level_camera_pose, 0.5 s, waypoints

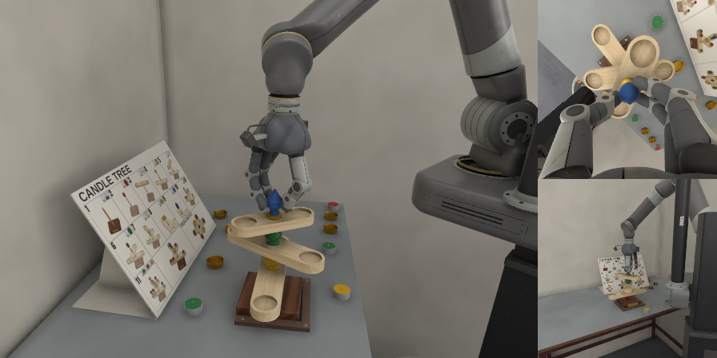R 30 298 699, 0 100 0, -69 0 73, 22, tips 0 -21 175, 30 17 177, 0 24 177, -30 95 176. Base. Camera 544, 1 34 94, 100 -3 0
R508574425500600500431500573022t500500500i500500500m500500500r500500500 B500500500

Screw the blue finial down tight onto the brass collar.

R508574422500600500518500598007t500519492i500487495m500484495r500498501
